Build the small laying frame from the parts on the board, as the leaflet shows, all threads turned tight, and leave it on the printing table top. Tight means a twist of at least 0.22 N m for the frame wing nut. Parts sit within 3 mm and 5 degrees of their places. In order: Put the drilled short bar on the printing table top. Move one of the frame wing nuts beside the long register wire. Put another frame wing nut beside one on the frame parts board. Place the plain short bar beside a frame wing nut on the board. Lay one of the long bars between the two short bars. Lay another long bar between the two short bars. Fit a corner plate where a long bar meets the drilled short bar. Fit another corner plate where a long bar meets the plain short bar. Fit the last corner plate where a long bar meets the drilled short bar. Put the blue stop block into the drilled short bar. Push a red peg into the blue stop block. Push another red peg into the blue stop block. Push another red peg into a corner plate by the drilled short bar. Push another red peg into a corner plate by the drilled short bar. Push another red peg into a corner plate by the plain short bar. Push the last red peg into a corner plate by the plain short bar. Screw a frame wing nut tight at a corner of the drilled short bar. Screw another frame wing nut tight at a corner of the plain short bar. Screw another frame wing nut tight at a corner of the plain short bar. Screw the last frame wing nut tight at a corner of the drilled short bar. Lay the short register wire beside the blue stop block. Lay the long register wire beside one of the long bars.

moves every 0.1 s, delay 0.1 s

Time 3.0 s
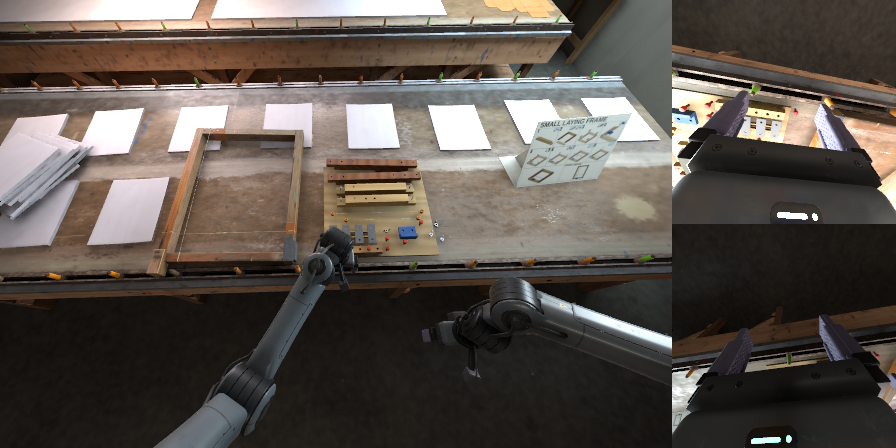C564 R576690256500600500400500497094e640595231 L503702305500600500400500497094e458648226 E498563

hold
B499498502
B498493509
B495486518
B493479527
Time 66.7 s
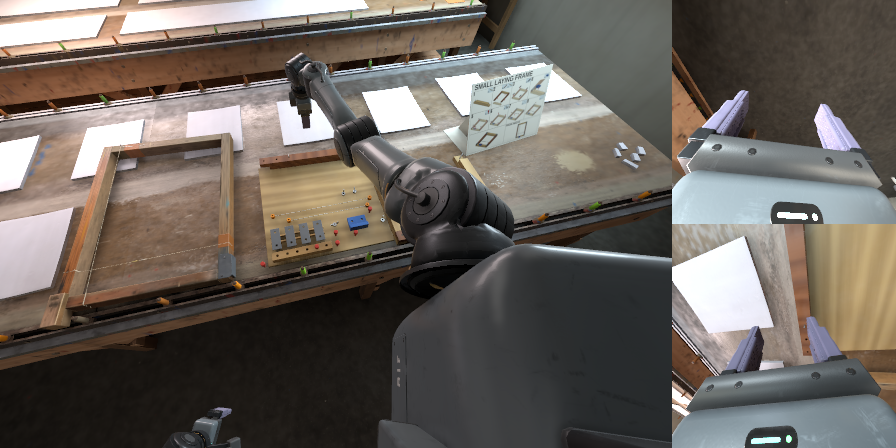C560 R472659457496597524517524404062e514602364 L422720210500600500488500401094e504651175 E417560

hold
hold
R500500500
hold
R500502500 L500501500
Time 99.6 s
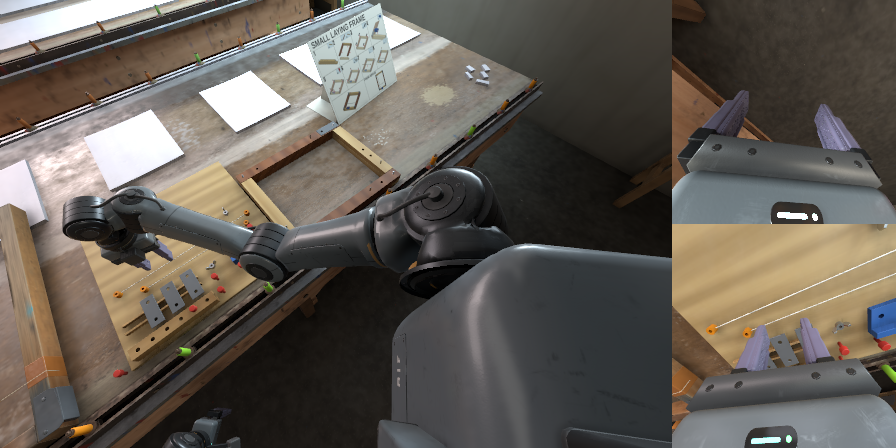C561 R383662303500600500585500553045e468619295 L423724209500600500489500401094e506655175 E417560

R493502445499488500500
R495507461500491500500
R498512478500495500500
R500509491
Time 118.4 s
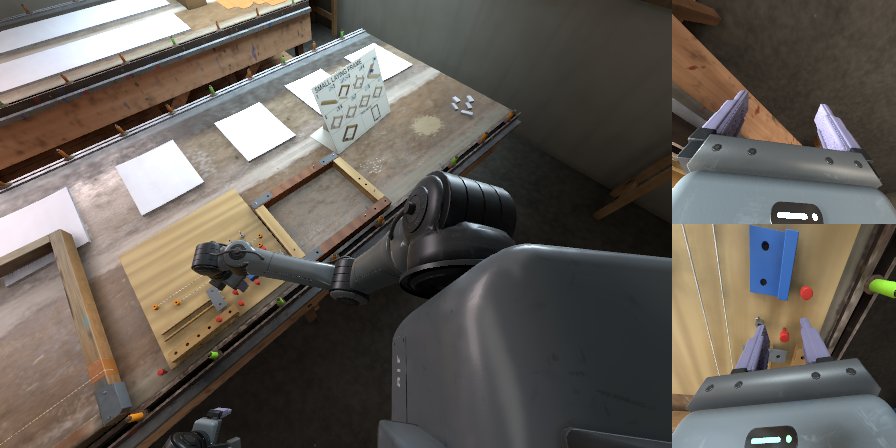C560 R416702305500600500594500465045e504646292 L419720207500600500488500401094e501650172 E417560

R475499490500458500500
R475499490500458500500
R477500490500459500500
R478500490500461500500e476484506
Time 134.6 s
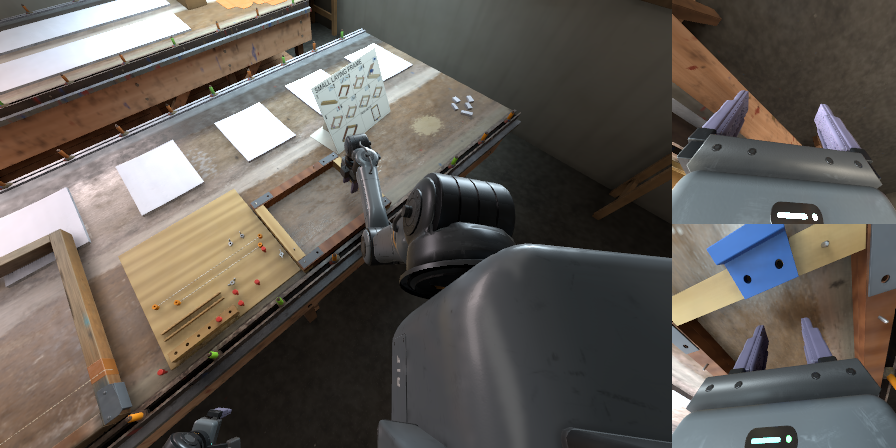C560 R507701401493600503545506411042e525649309 L419720207500600500488500401094e501650172 E417560

R453499462500515505500
R453499461500515505500
R453499462500514506500
R453499462499514506500
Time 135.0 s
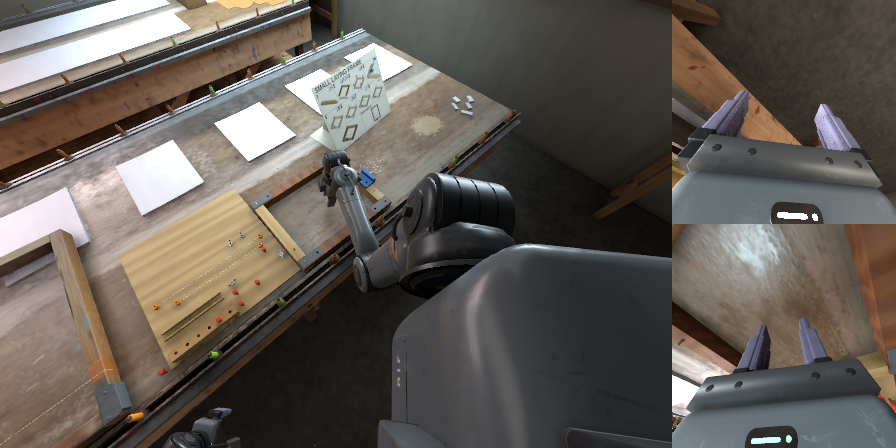C560 R486701384486599506522509403029e522651293 L419720207500600500488500401094e501650172 E417560

R453499462499515506500
R453499462499515506500
R453499462498514506500
R452499462498514506500
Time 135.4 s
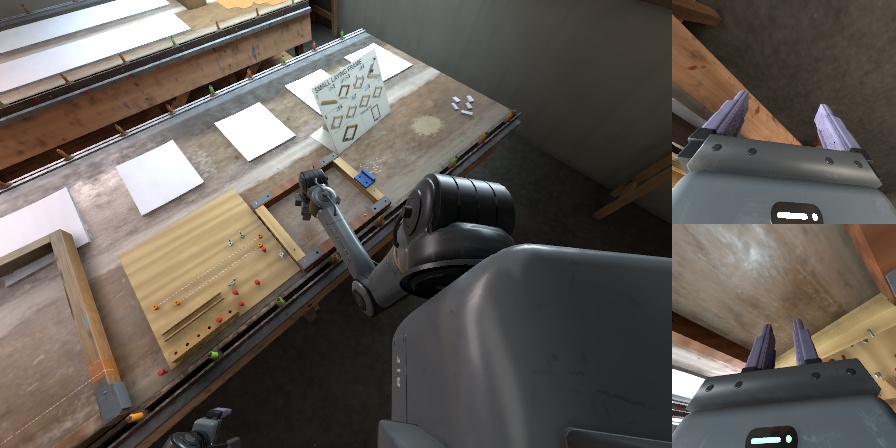C560 R465700367479597508499508400028e523652284 L419720207500600500488500401094e501650172 E417560

R452498462498514506500
R454498462498514506500
R456499464497514506500
R459499468497512506500
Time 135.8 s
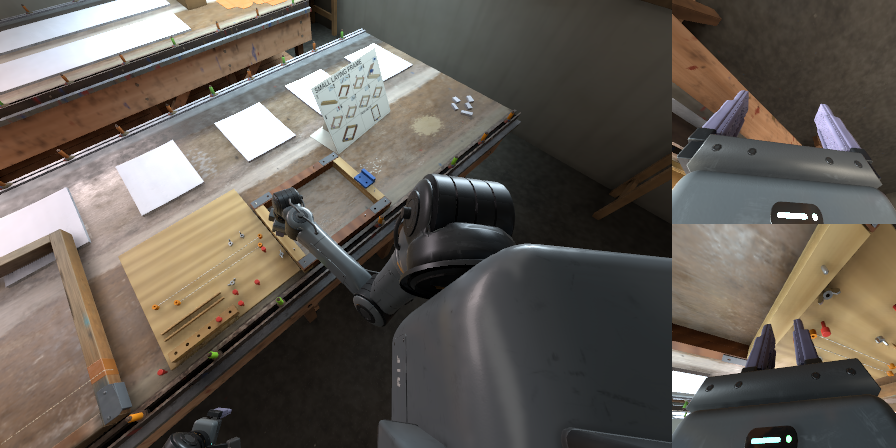C560 R444699350472595511476504403028e523651281 L419720207500600500488500401094e501650172 E417560

R468498475498509505500e489498494
R479499483499506503500e492498495
R490500492e495499498
hold
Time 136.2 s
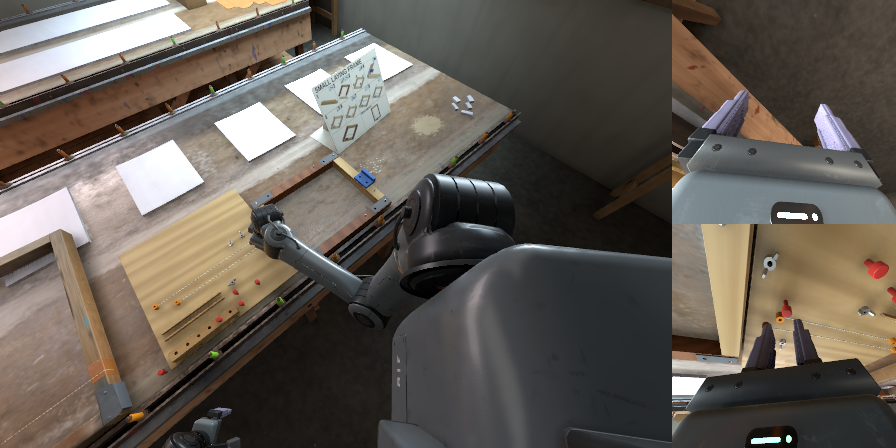C561 R434701343468594512464500407028e521653282 L421722209500600500488500401094e503652174 E417560

R500500500500500500500
hold
R500502500
R501510500
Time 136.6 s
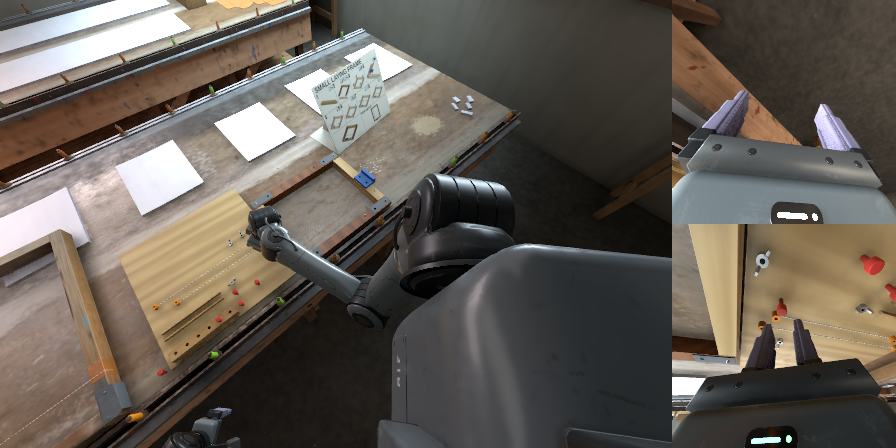C560 R431699340468594512464500407028e519651279 L419720207500600500488500401094e501650172 E417560

R501518500
R500520499
R500517500500500500479
R500509500
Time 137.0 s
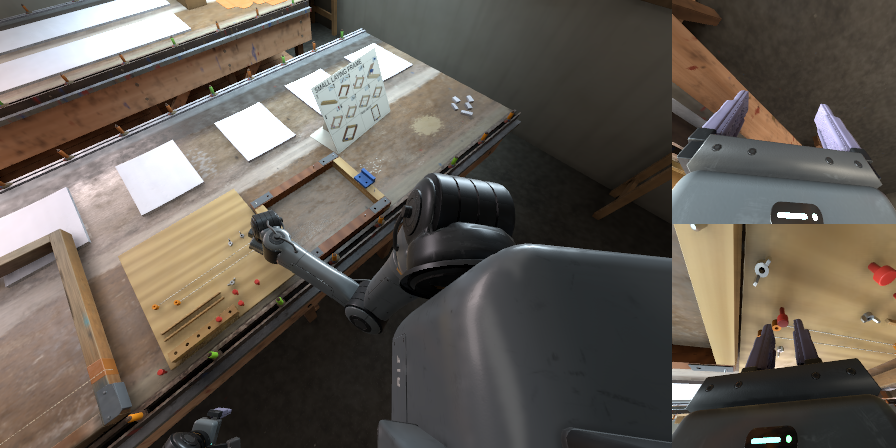C560 R432706340468594512464500407028e517650276 L419720207500600500488500401094e501650172 E417560

R500503500
hold
hold
hold
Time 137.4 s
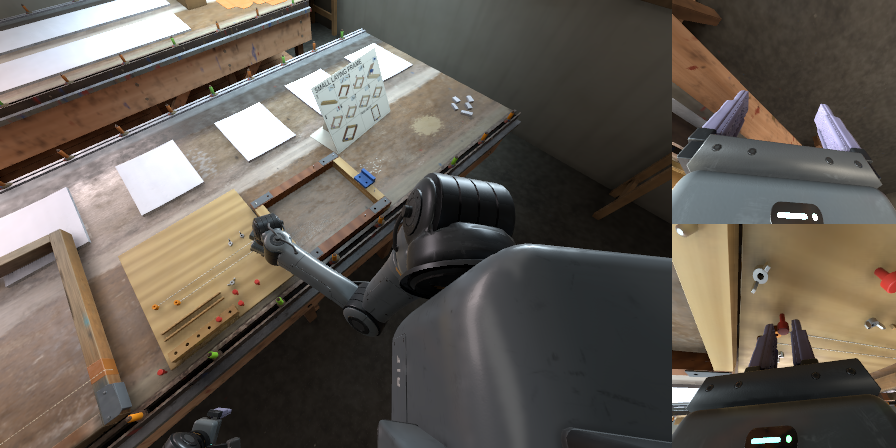C560 R432708340468594512464500407015e517650276 L419720207500600500488500401094e501650172 E417560

hold
hold
R503487503500502500500
R508475508499505499500
R522472520496513498500
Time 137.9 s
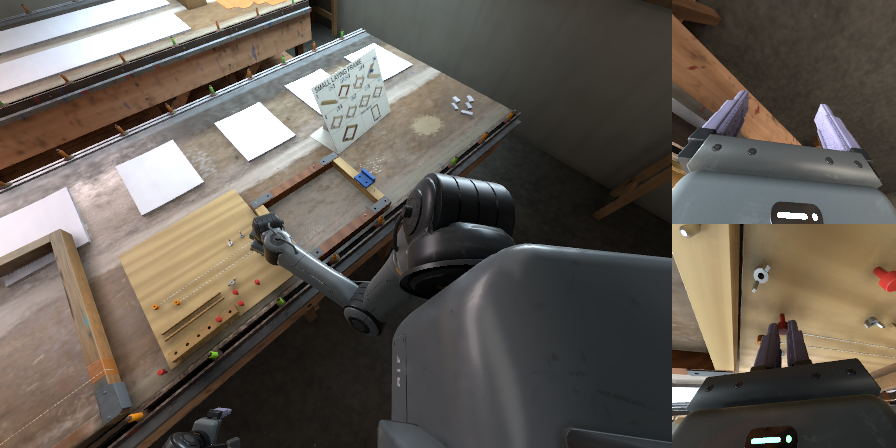C560 R433704341468594513462500408014e519651278 L419719207500600500488500401094e501650172 E417560

R536476532494522497500
R545486540494529495500
R550495544494532495500
R551499545495533495500
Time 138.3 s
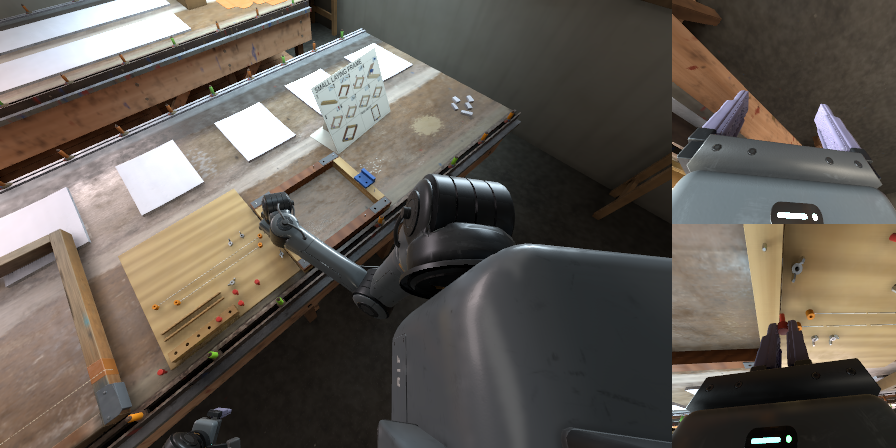C560 R452696358480597514427495431014e526652291 L419720207500600500488500401094e501650172 E417560

R551500544496533495500
R551500545498533495500
R551500546499533496500
R551500545500533496500
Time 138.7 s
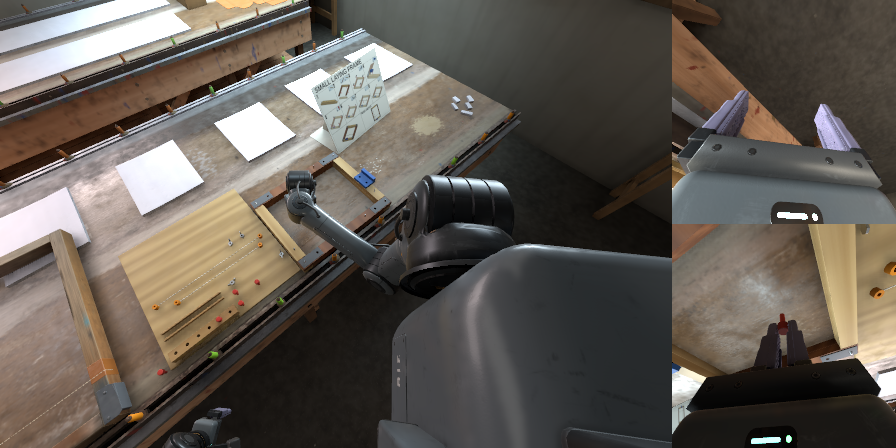C560 R472695375493598517405498470014e532651305 L419720207500600500488500401094e501650172 E417560

R551500544501533496500
R551500545503533496500
R551500545504533497500
R551499545505533497500
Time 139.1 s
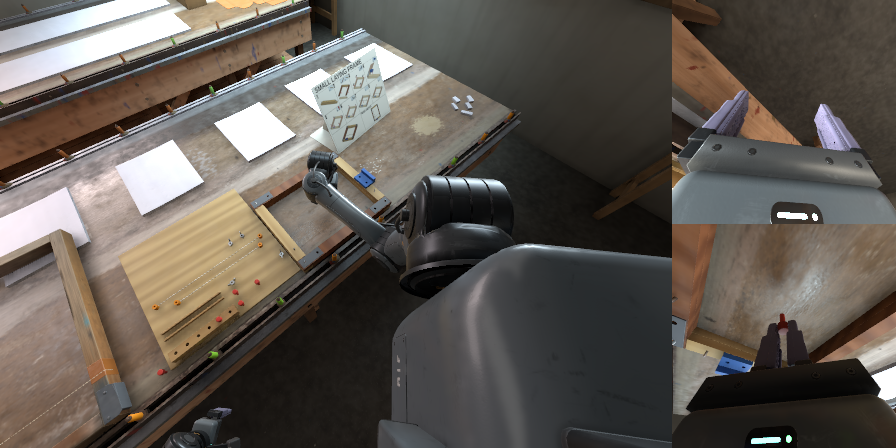C560 R494696395507598519402503521014e536647317 L419720207500600500488500401094e501650172 E417560

R550499544506533497500
R547499542507530497500
R543499537507527497500e486488522
R532499528506520498500e487490517
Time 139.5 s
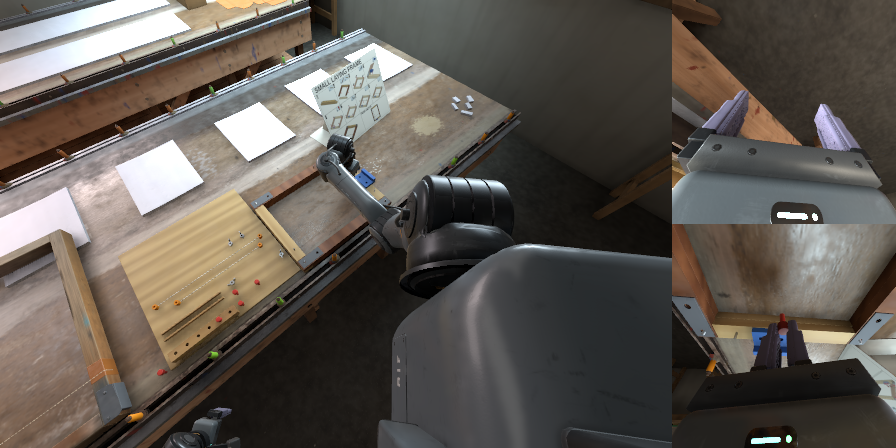C560 R516695414521596521423503564014e532642328 L419720207500600500488500401094e501650172 E417560

R520500518504513498500
R510501508503506499500
hold
hold
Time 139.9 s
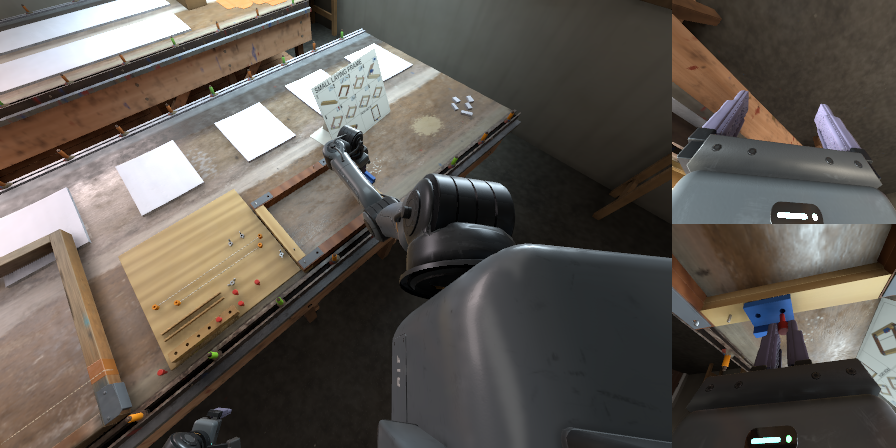C560 R524695421526594522436500577014e530641330 L419720207500600500488500401094e501650172 E417560

R499500500
hold
hold
R499503500
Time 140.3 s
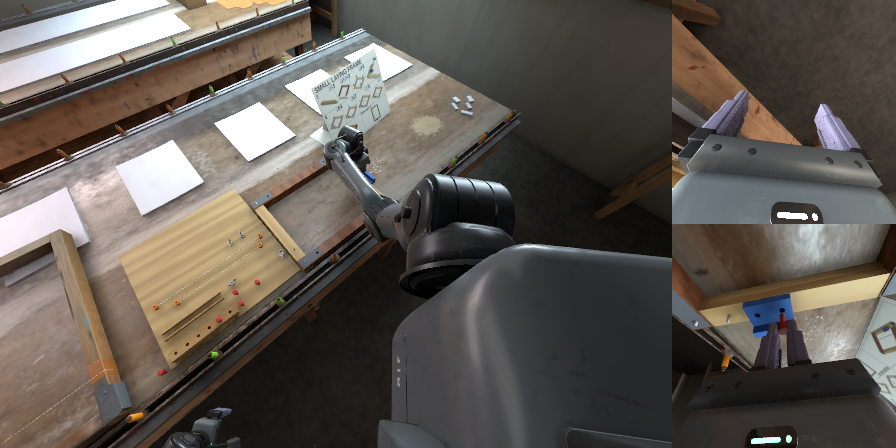C560 R524695421526594522435500576014e530641330 L419720207500600500488500401094e501650172 E417560

R499506501
R500508501
R500508500
R500508500
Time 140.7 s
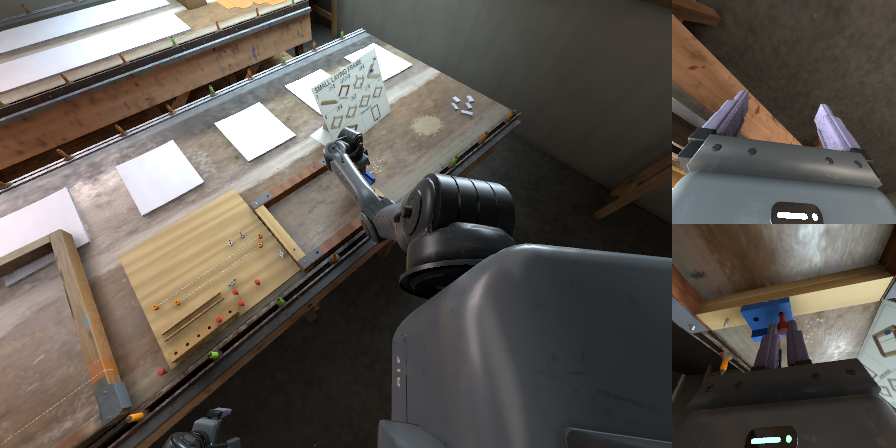C560 R524698421526594522435500576014e528641329 L419720207500600500488500401094e501650172 E417560

R500507500
R499507500
R500508500
R500507500
